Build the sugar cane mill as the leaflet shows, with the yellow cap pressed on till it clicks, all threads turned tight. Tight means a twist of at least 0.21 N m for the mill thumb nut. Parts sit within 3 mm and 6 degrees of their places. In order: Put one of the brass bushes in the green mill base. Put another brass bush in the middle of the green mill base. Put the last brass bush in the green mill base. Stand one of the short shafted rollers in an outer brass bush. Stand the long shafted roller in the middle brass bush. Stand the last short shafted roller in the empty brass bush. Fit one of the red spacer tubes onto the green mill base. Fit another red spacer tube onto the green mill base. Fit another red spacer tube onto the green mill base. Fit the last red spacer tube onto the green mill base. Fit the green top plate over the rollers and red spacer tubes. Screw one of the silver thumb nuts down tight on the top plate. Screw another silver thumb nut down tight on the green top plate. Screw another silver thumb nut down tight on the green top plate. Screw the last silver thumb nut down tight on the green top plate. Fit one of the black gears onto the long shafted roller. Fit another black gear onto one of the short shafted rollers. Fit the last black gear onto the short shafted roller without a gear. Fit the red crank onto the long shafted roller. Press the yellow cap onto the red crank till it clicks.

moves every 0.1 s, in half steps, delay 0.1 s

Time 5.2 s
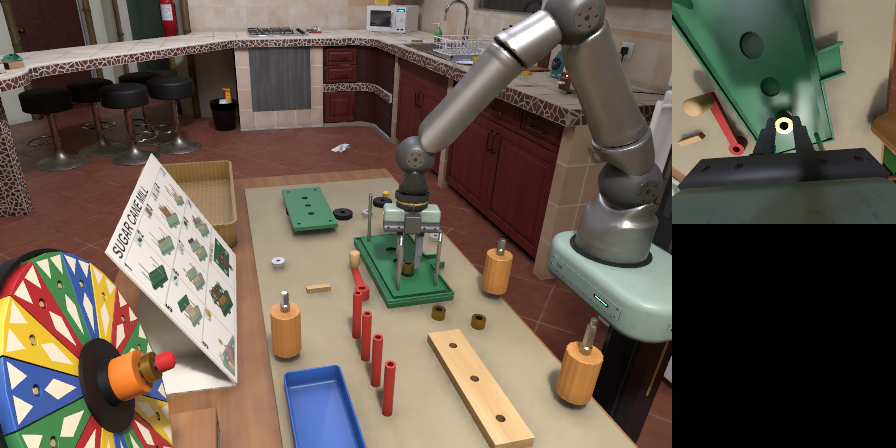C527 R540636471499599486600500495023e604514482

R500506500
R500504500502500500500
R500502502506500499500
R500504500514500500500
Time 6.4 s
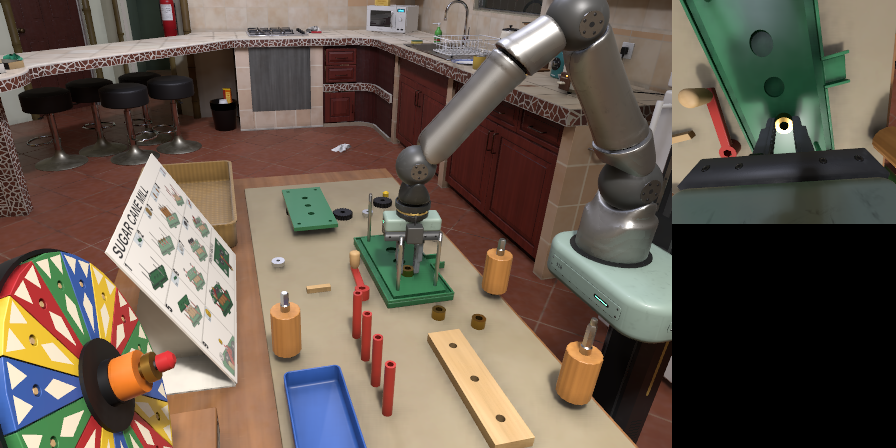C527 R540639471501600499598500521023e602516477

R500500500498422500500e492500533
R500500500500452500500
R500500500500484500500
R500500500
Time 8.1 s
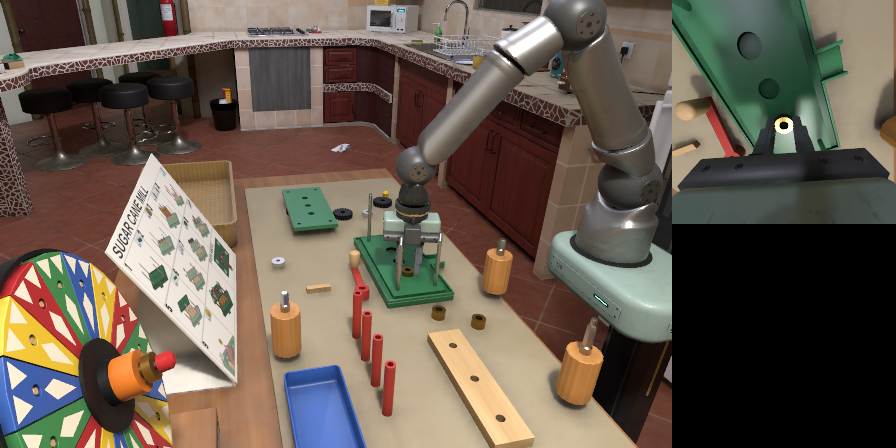C527 R540639471500600497600500494023e602516476

R500500500500502500500
R500500500500504500500
R500502500500520500500
R500504500500534500500
R500504500500524500500
R502504500500510500500
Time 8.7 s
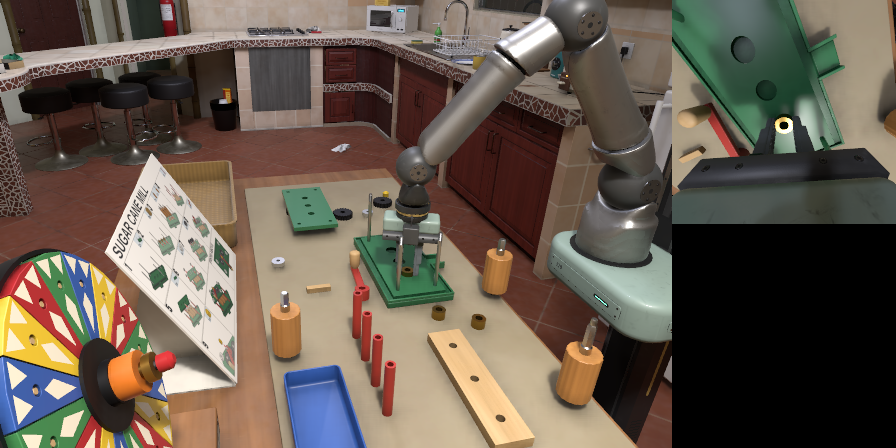C527 R540639471499600498598500480023e603516475

R502500500
R502494500
hold
hold
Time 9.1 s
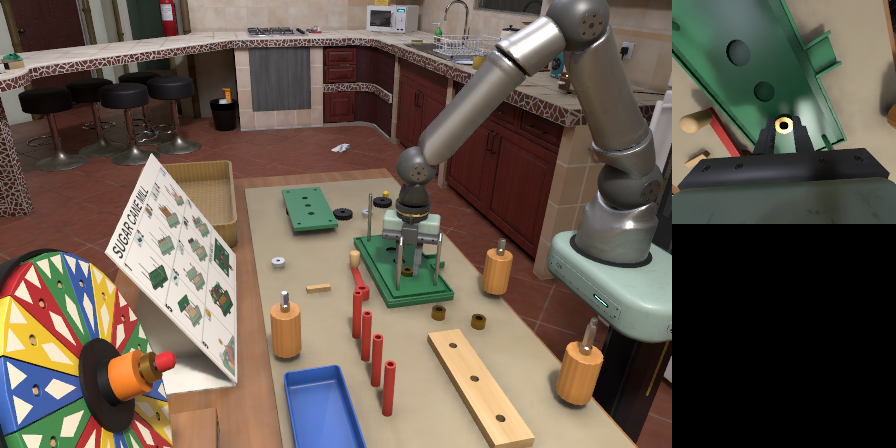C527 R540639471499600498598500478023e603515475

hold
R502494500500500498513
hold
R500496500500502500500
hold
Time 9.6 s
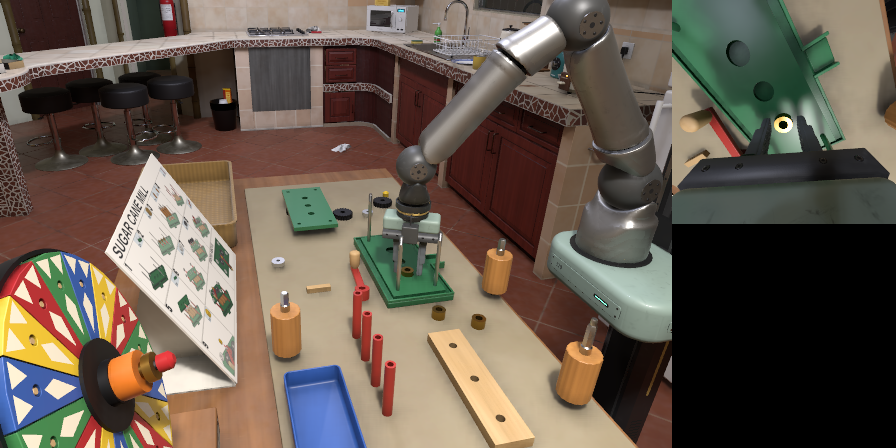C527 R540638471500600498598500478036e603515475

R500500500
hold
hold
R500474500500494500500
R500446500500488500500
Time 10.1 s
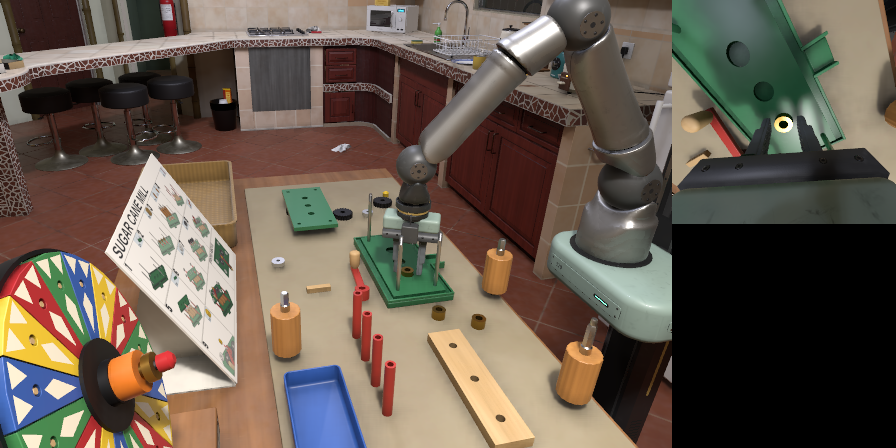C527 R540636471499600498598500479036e605514475

R500416500500480500500
R500398500500474500500
R502388498500470500500
R507392493502466500500
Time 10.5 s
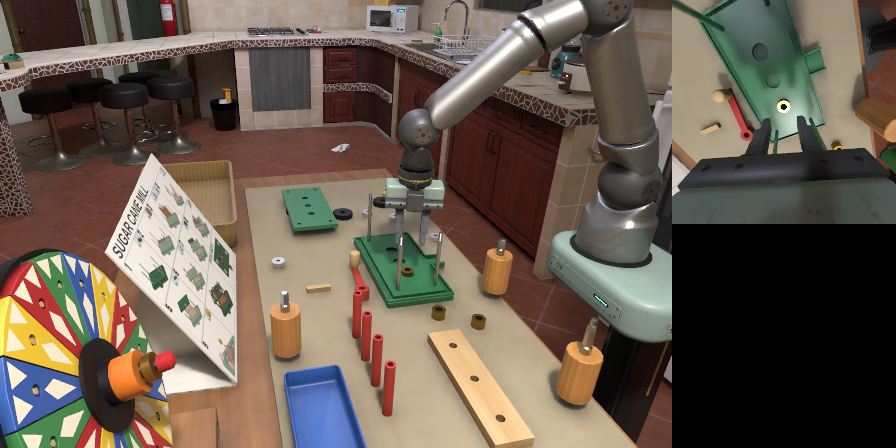C527 R540615471499600497600501497036e616508479

R516414480502460500500
R530442464500452498503
R543482444500446498500
R557514428502442500503
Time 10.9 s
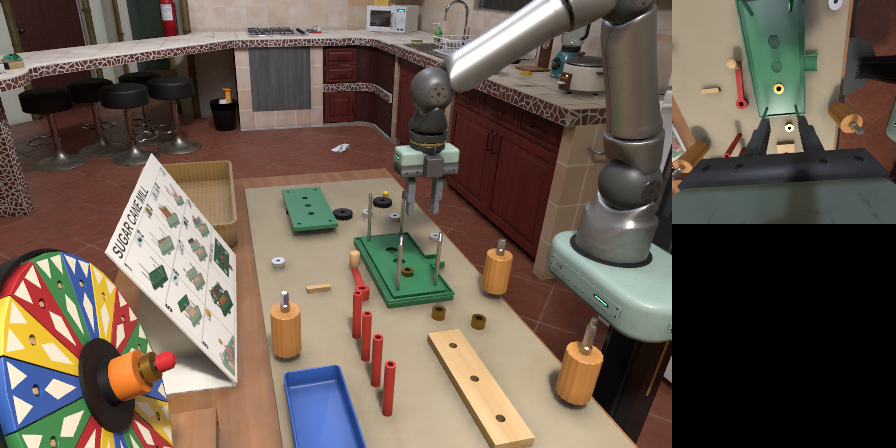C527 R546602463501600498595500533039e625504481

R564536417502442500500
R564546417500442500500
R563556421500442500500
R559564426500442500503
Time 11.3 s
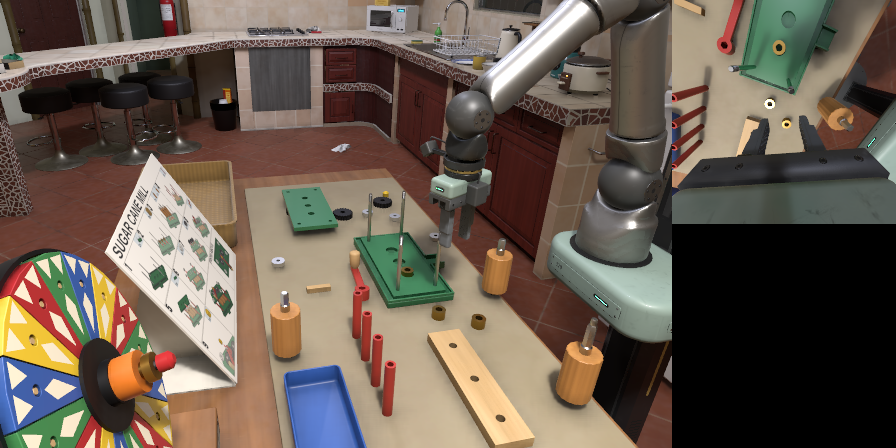C527 R560612445501600500571500571042e628503477

R547578440500448500500
R533586457500454500500
R519576477500466500500
R509554491498480500500
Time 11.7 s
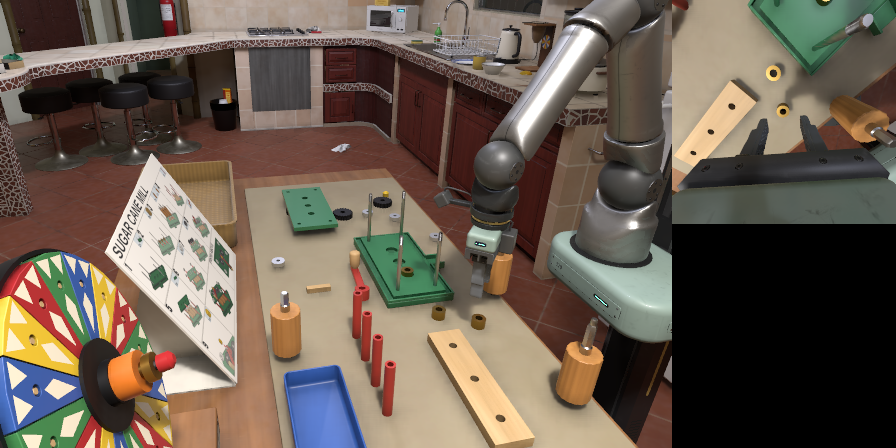C527 R568629435501600501542499591045e621507471

R504528498
hold
hold
hold
hold
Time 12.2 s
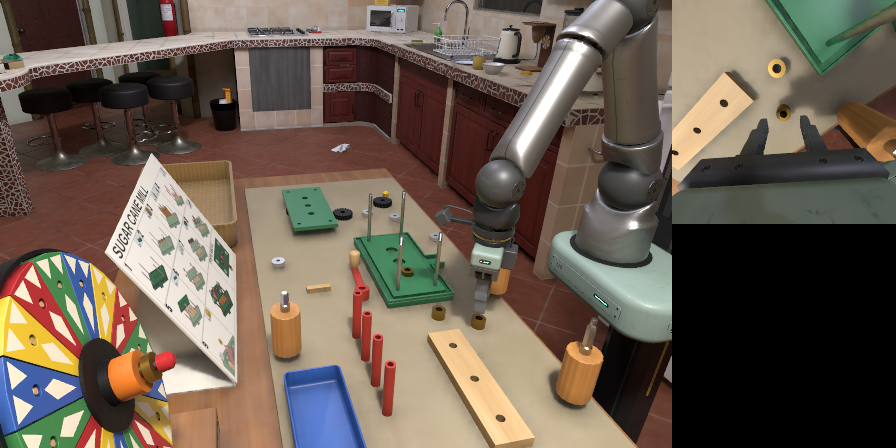C527 R568633435500600500539500592045e619508470

R500520498
R500540498
R500544500
R500538500500500502486
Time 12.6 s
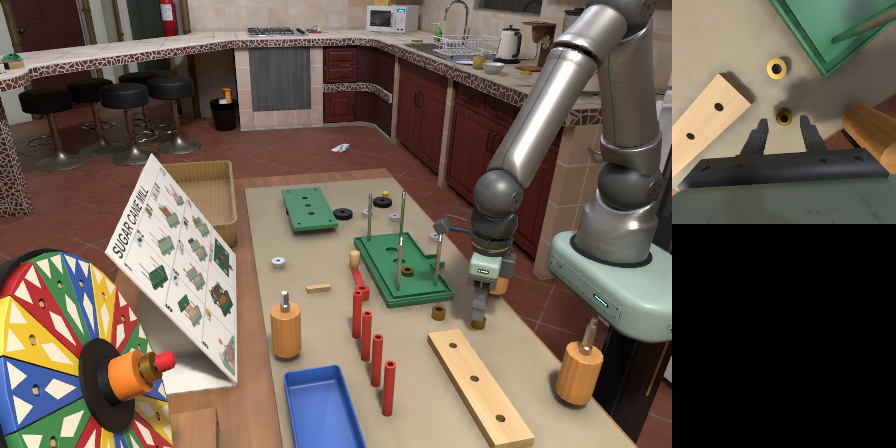C527 R568639435500600500539500592045e615510468

R500524500
R500510500
hold
R500502500
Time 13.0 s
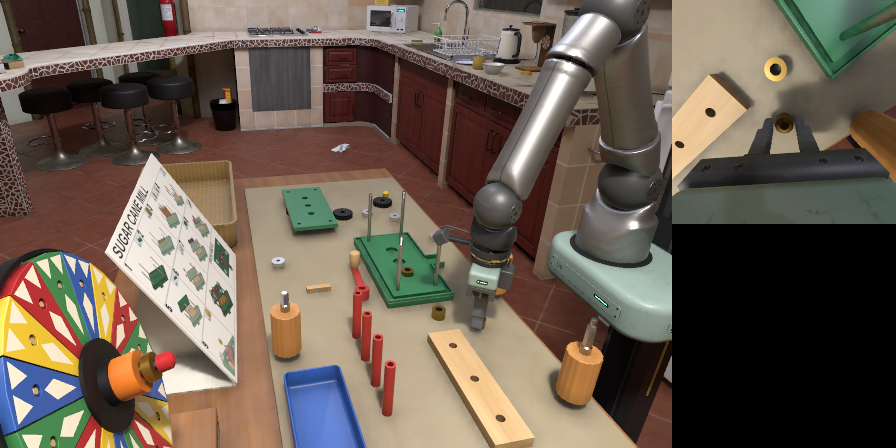C527 R568643435500600500539500592031e613512466

R500502500500500500469
hold
hold
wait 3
R500470500
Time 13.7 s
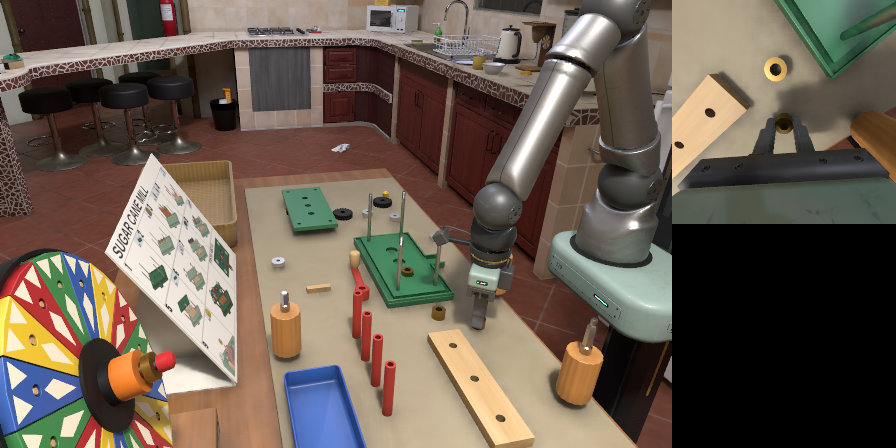C527 R568643435500600500539501592024e613512466

R500438500500500498500
R502406500
R498388502500500498500
R493380511499500496500
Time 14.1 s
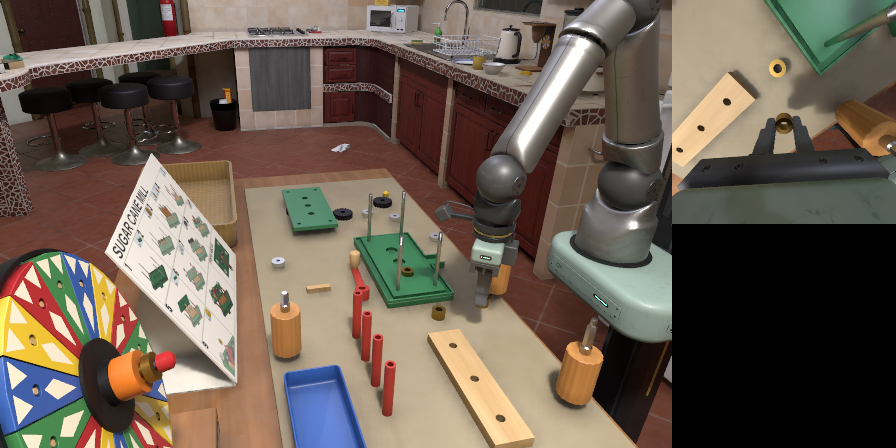C527 R568624435500600499539500592024e624505473

R483386526499500494500
R464412553499500494500
R447438577498500496500
R436466595498500496500
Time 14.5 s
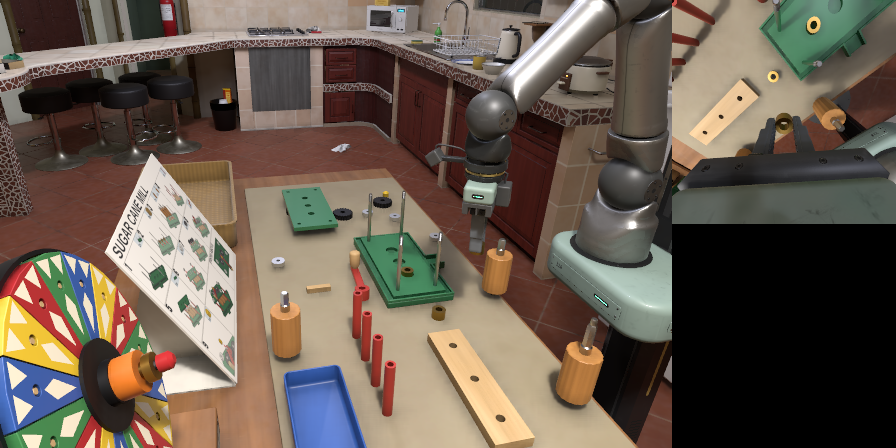C527 R561604446504600498539500592024e631502480

R432482601499500494500
R431490604499502494500
R433492603498502496500
R438508597498500496500
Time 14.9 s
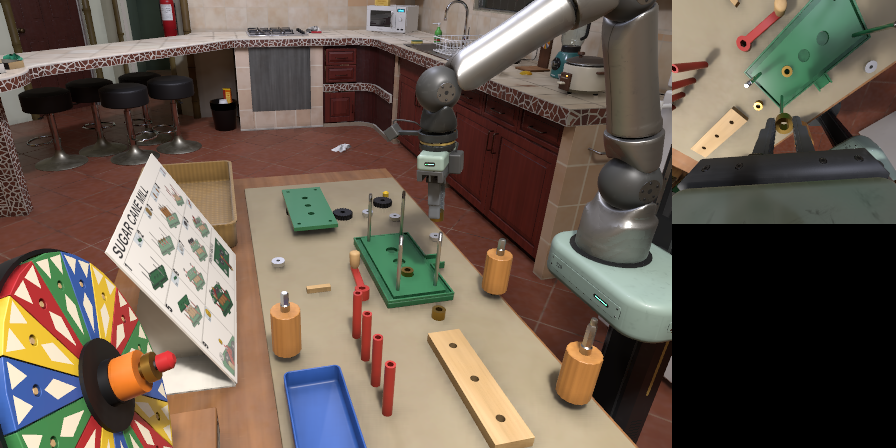C527 R546601469508600496540500592024e623504484

R442530586499500496500
R456564564499500496500
R473592540500500498500
R488610518500500498500e441534510
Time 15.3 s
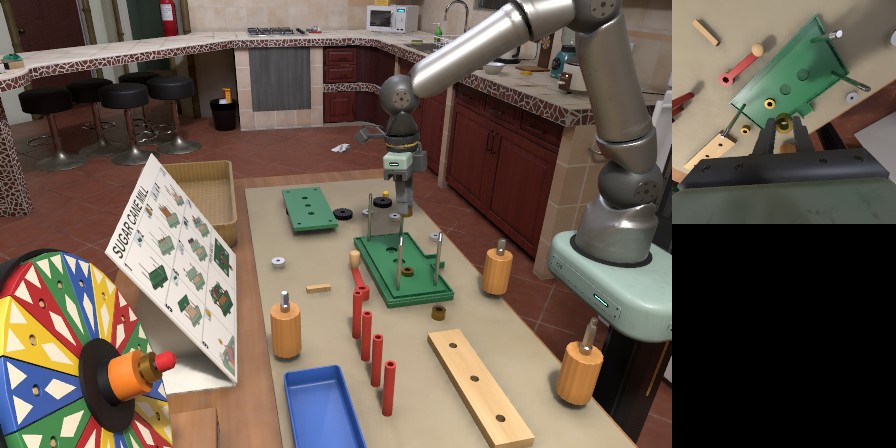C527 R537614483511599495540500592024e609511486

R499614504
R502594500
R502564498498500500500
R502532498
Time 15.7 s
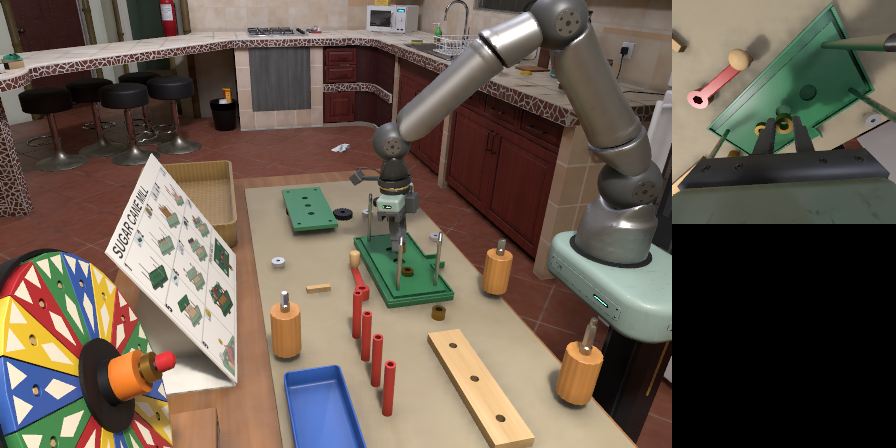C527 R537634484512599495540500592024e598517487

R500510500
hold
hold
R500504500
R500508498
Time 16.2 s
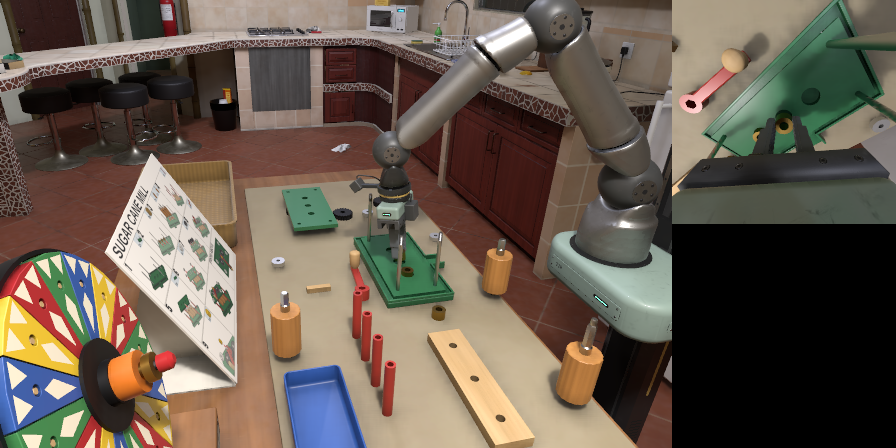C527 R537635484512599494540501592024e597518487

R500510498
R500508500
R500504500502500502500
R498502500502500504500
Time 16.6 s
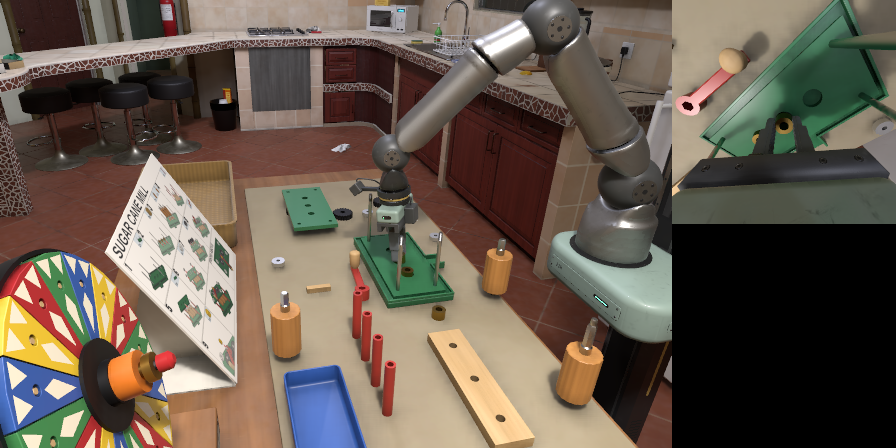C527 R536637484512599494540500592024e597519487

R500502500505500511500
R502504500508500519500
R504504498506500517500
R502506498503500508500
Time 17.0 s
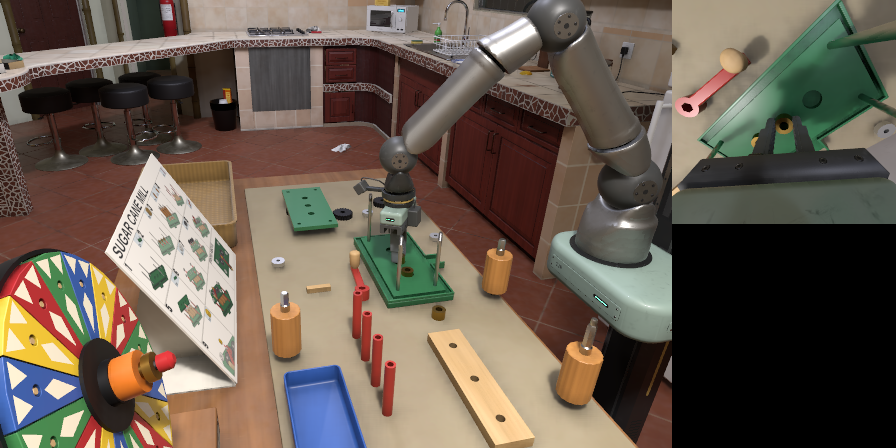C527 R536638484502600499540500592024e601516485

hold
hold
R502508500500536500500
R502510500500570500500
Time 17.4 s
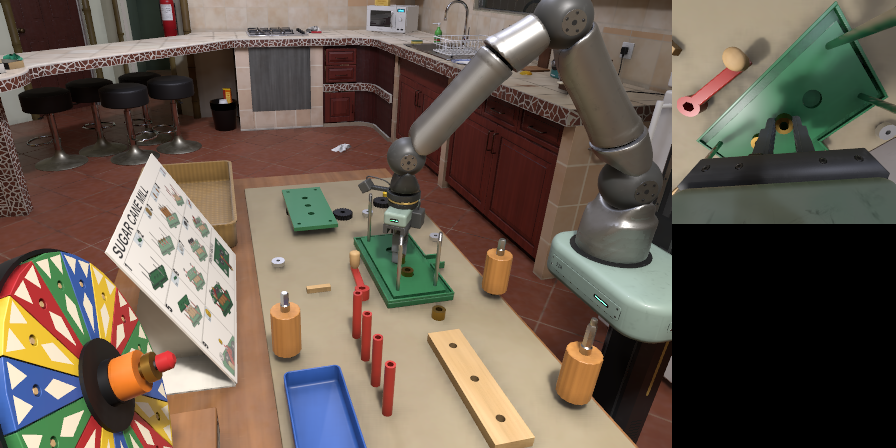C527 R536638484500600500543500590024e601516483

R502508500500582500500
R500500500500576500500
R500500500500548500500
hold
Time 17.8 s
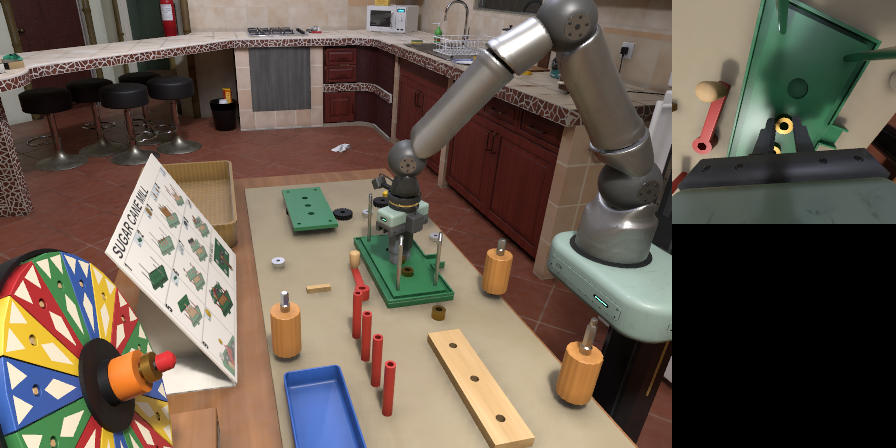C527 R537639484500600500585500553024e601517479

hold
hold
R500500500500456500509
R500500500500414500500
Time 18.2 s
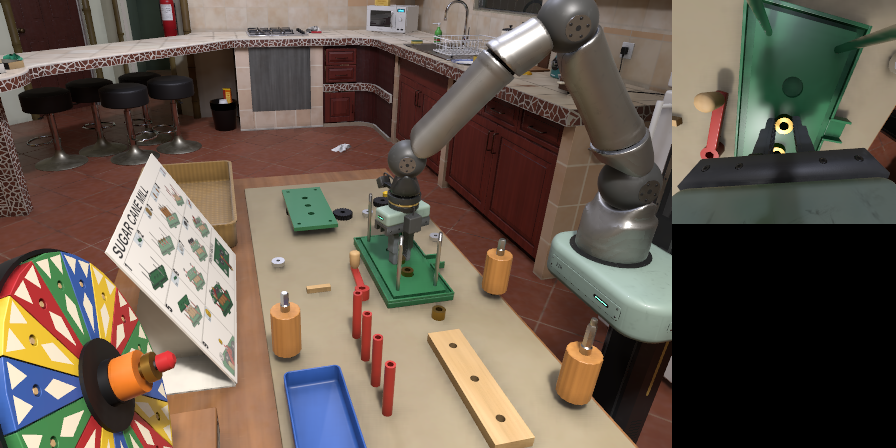C527 R537639484500600500584500554024e601516480

R500500500500400498500
R500500500500406498500
R500500500500442500500
R500500500500480500500
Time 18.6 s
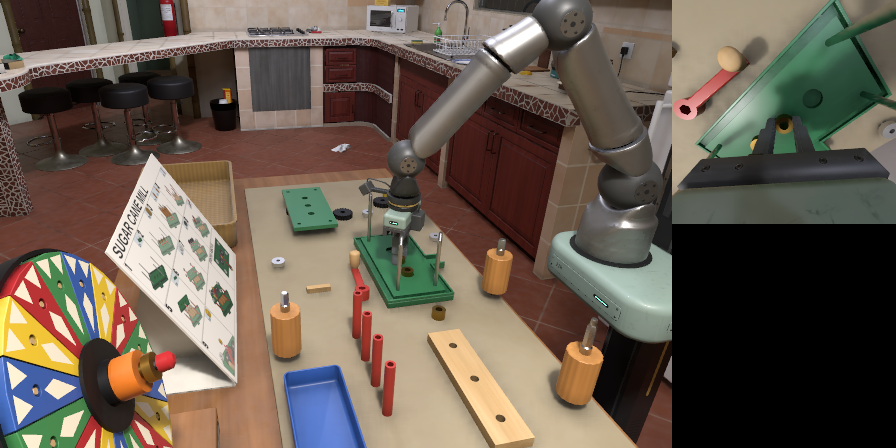C527 R537639484500600500530500595024e600516485

R500500500500496500500
hold
R500500500500500500490
hold
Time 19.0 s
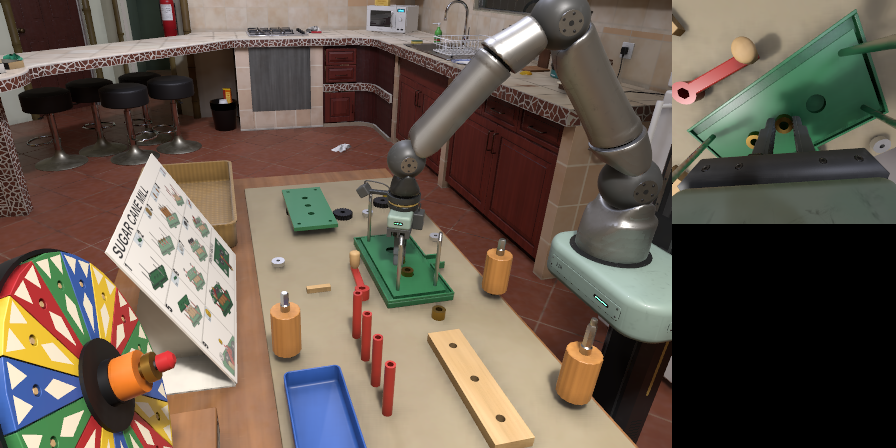C527 R537639484500600500526500597024e600516485

hold
hold
R500500500500496500500
R500500500500482500500
R500502500500468500500
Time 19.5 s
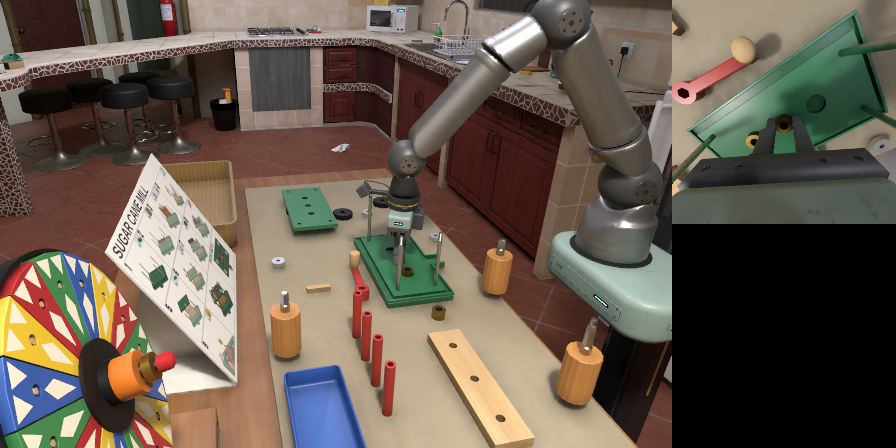C527 R537639484500600500521500598023e600516486

R500504500500474500500
R500504500500488500500
R500498500
R500494500
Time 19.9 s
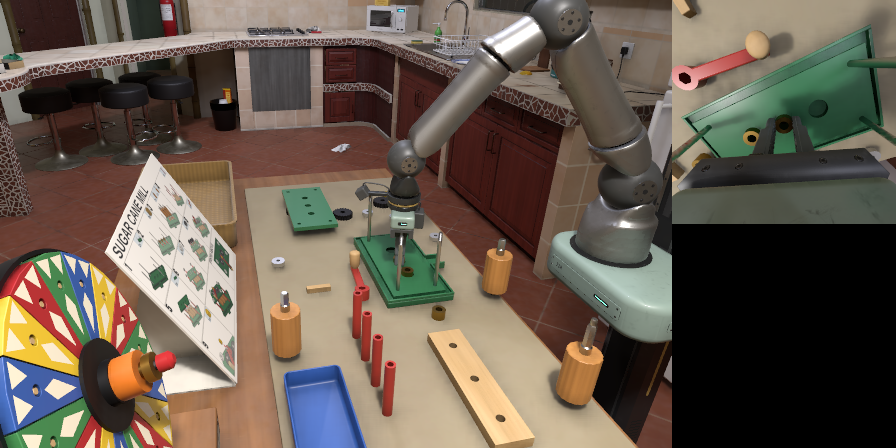C527 R537639484500600500511500599023e600516487

hold
R500492500
hold
hold
R500492500500500500513
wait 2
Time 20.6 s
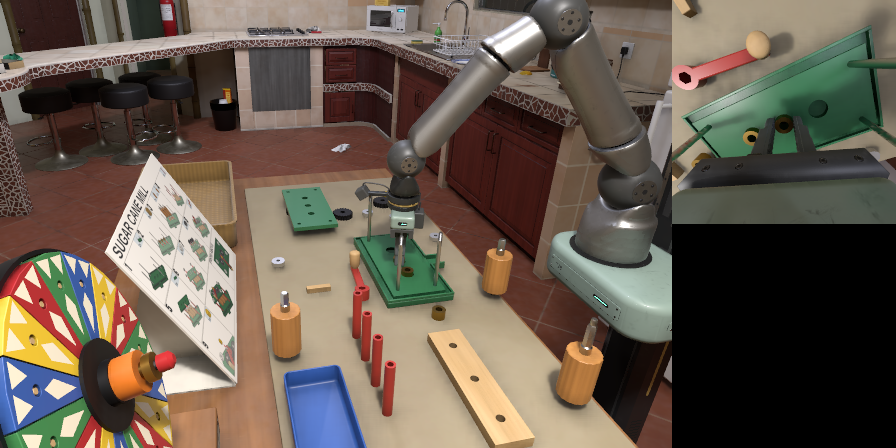C527 R536638484500600500511500599036e601516487

hold
R502502500
hold
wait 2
R500474500500496500500
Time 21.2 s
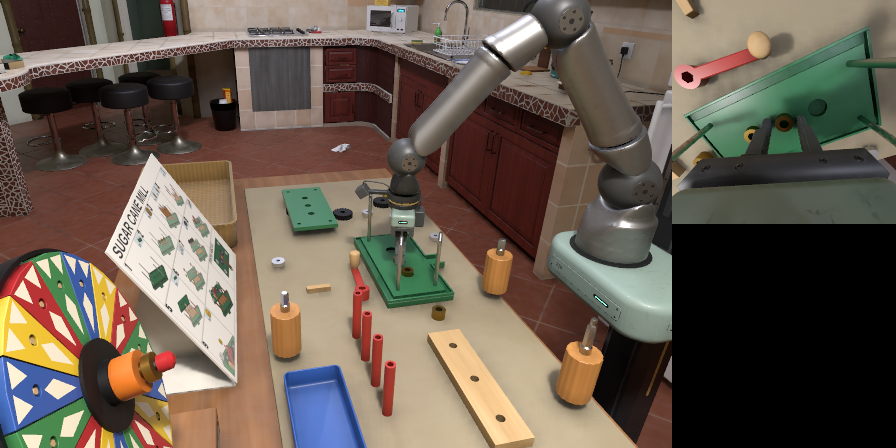C527 R537638484500600500511500599036e601516487

R500442500500490500500
R500412498500482500500
R501396492500474500500
R509400473500468500500
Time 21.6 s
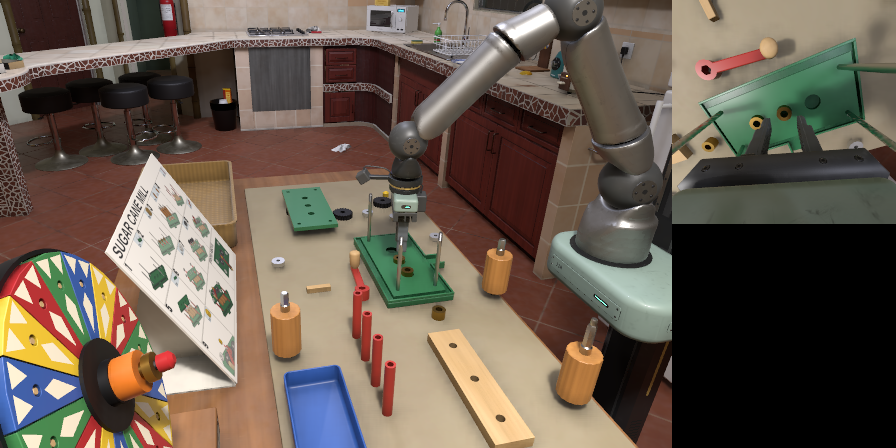C527 R537624483500600500500500600036e611510488

R520420449500462500504
R528448418500454500500
R535470397500448498503
R538488388500448498500
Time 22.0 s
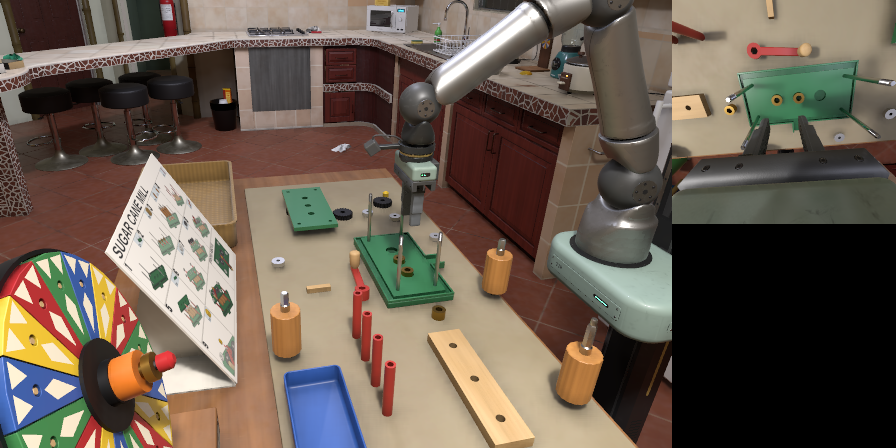C527 R542608469499600500469500595043e620506485

R536502390500450500500
R534528403500450500500
R526554420500452500500
R516582450500460500500
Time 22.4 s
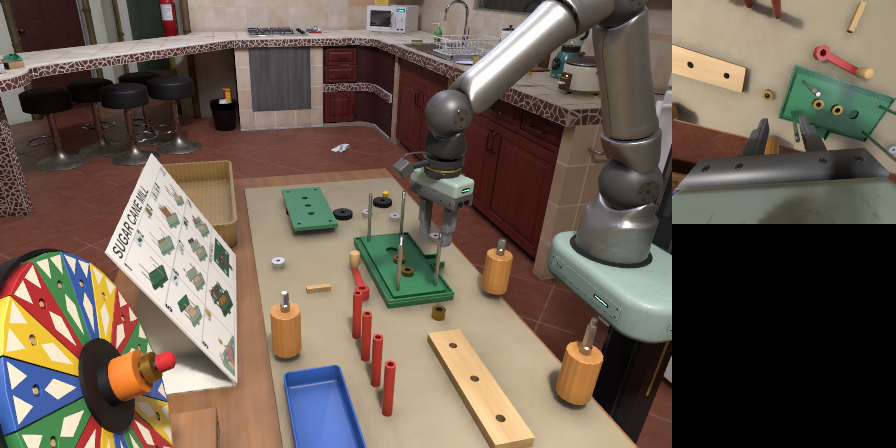C527 R549612447500600500435500576043e618507480

R509598475498468500503
R503586492498478500500
R502562498500486500500
R500532500
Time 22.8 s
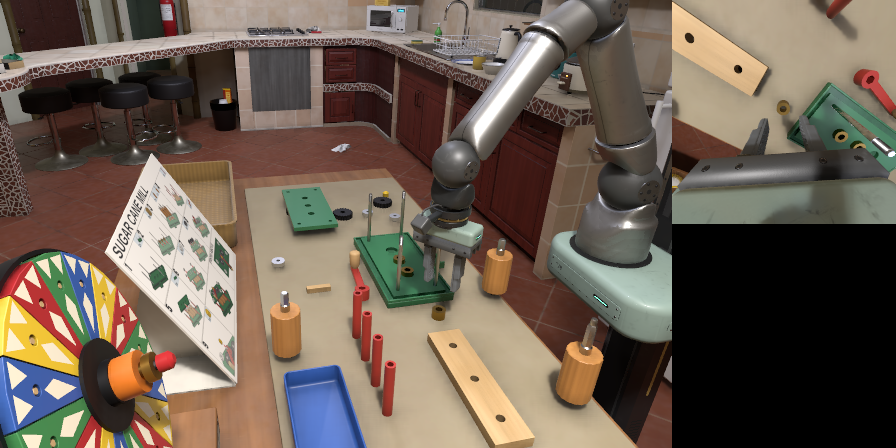C527 R551630442500600500420500560043e608512477

R500510500500500500503
hold
hold
hold
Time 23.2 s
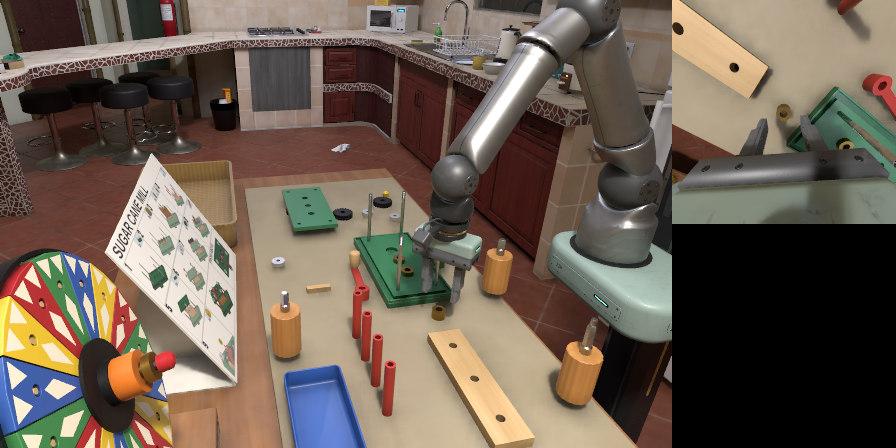C527 R551633441500600500419500559046e607513476

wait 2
R500520500
R500538500
R500544500
R500538500500500500485
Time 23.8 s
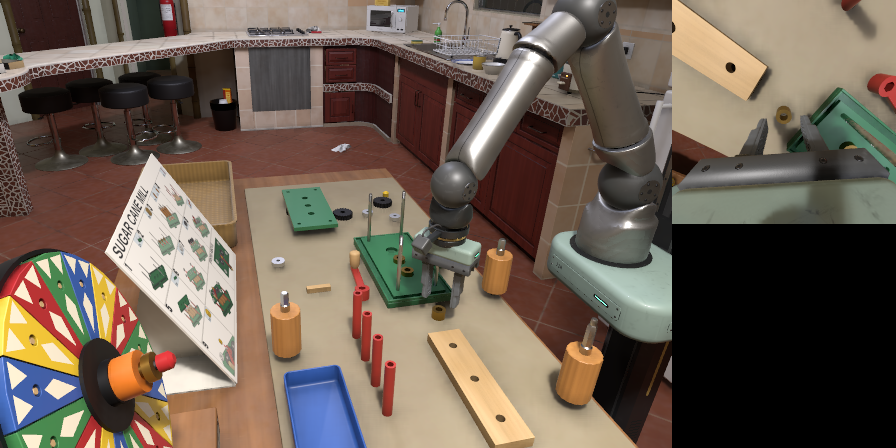C527 R551638441500600500419500559046e604515475

R500526498
R500510498
hold
R500500500500500500469
